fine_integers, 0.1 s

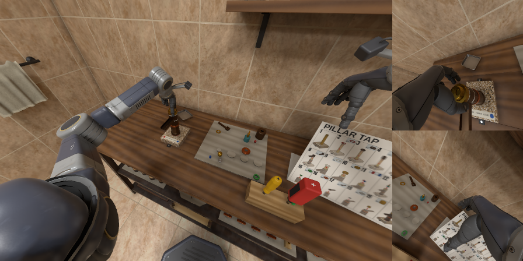R 531 -260 388, 0 0 -100, 100 0 0, 96, tips 15 -12 123, 21 106 124, 4 106 125, -13 107 122, -28 104 102. L 629 326 199, -5 -2 -100, -92 -40 5, 59, tips 17 -8 125, 24 -82 125, 6 -82 125, -10 -40 66, -22 -39 60. Base. Head 18 44. Camera 112 26 612, 68 22 -70, 31 -95 0
53074,-26035,38833,-22195,-22209,8,9600,1497,-1203,12307,2111,10564,12424,396,10632,12533,-1253,10667,12163,-2813,10435,10223,62865,32603,19932,25922,-17016,-469,5872,1688,-826,12456,2391,-8188,12522,585,-8207,12479,-989,-3996,6598,-2155,-3924,5985,0,0,0,3150,7671

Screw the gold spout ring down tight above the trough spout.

53126,-26003,38806,-22191,-22204,20,9600,1492,-1200,12307,2113,10562,12425,393,10631,12533,-1256,10666,12164,-2815,10434,10224,62343,32678,19934,27301,-15175,-276,5885,1447,-928,12455,2390,-8191,12524,584,-8224,12482,-994,-3992,6587,-2132,-3907,5936,12,13,-5,3143,7673
